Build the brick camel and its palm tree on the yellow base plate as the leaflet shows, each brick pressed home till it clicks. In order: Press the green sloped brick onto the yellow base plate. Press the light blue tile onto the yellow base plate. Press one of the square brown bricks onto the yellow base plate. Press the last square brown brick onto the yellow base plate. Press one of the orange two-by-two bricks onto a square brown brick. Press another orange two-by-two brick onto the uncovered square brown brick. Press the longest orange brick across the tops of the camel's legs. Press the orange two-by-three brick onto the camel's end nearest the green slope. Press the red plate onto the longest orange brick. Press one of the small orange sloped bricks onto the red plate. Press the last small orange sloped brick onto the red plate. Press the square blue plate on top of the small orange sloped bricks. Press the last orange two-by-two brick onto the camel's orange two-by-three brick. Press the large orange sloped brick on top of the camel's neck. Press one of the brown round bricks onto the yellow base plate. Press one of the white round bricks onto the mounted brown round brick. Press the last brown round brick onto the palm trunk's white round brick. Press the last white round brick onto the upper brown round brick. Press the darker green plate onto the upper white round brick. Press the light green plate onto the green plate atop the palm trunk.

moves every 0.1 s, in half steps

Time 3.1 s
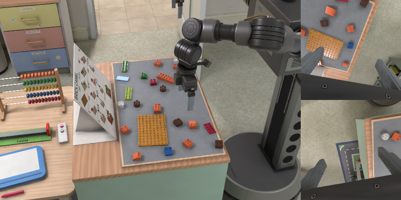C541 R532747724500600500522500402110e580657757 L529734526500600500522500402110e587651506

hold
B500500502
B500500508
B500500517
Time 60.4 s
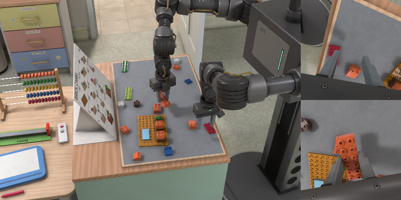C541 R509785582500600500592499539031e514691641 L556787542499600500404499472048e562692487

R484496356500538500500 L580514510500490498500
R485496360499538502500 L555510507e495498515
R488498371499536502500e526506370 L528504504500496498500e498488509
R489498385499532502500e535498379
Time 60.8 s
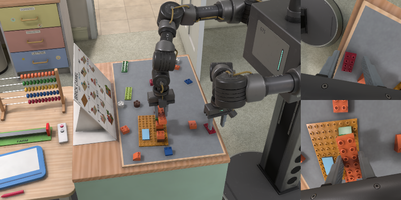C541 R506785556500600500599500514031e517692613 L565789543500600500405500469048e561693489

R490498414500522500500 L504500499
R492498442498514500500
R495500472498508500500
R497500488
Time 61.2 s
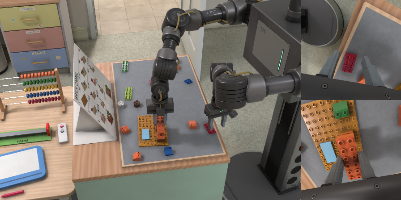C541 R505784545500600500600500505031e522693600 L566789543500600500405500469048e561693489

R499500496500502500500
hold
hold
L500500500
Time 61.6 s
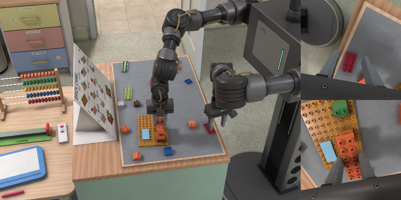C541 R505784544500600500600500504031e522693599 L566789543500600500405500469048e561693489

hold
hold
R500508502
R500518500
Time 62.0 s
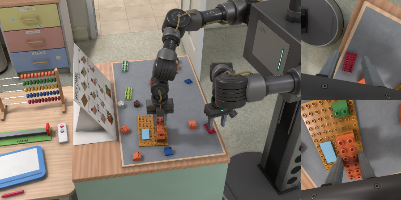C541 R505785545500600500600500504031e522693599 L566789543500600500405500469048e561693489

R500520500
R500516500
R500510500
R500510502
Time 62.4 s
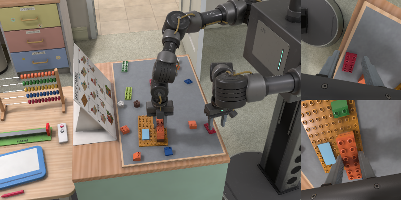C541 R505788544500600500600500504031e522696599 L566789543500600500405500469048e561693489

R500512502
R500514502
R500516500502498500500
hold
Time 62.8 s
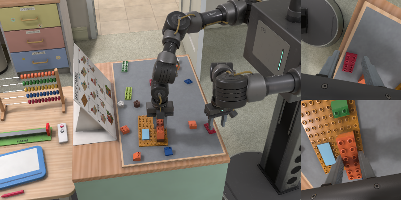C541 R505789544500600500600500504031e522696598 L566789543500600500405500469048e561693489

hold
hold
R500506500
R500502500
R500500500
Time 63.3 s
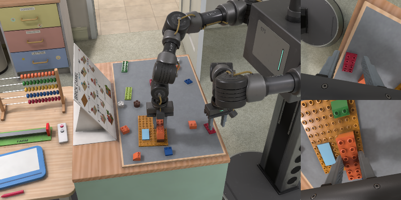C541 R505789544500600500600500505031e522696598 L566789543500600500405500469048e561693489

R500498500500500500511 L500500500
hold
hold
hold
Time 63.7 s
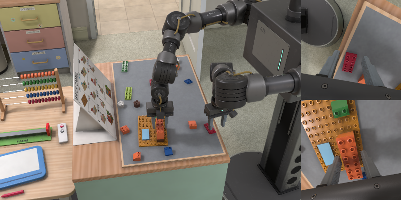C541 R505788544500600500600500505042e522696598 L566789543500600500405500469048e561693489

R500496500 L499500504
R500476502 L488500526
R500454510 L479502548
R498454550500502500500 L474510556
